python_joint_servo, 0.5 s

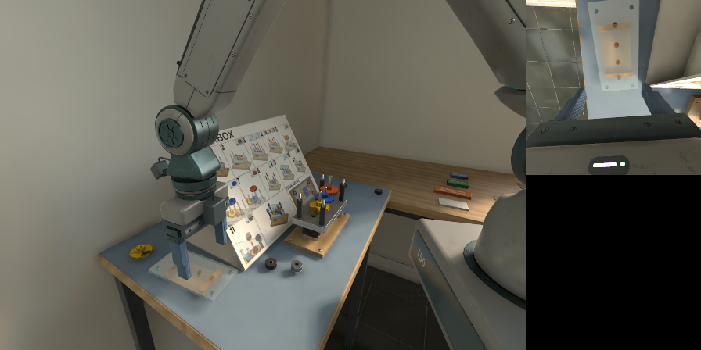R joints -6 36 -8 110 8 34 7, 539 3 941, 0 0 -100, -23 -97 0, 89. Torso joints 599. Base. Camera 345 320 1231, 24 -90 -37, -97 -25 -1
arm.servo_j([-0.110, 0.634, -0.134, 1.924, 0.147, 0.598, 0.114])
arm.gripper.move(0.089)
torso.move(0.599)
base.move(0.000, 0.000, 0.000)

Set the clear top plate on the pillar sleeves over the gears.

arm.servo_j([-0.055, 0.782, -0.118, 1.765, 0.149, 0.607, 0.069])
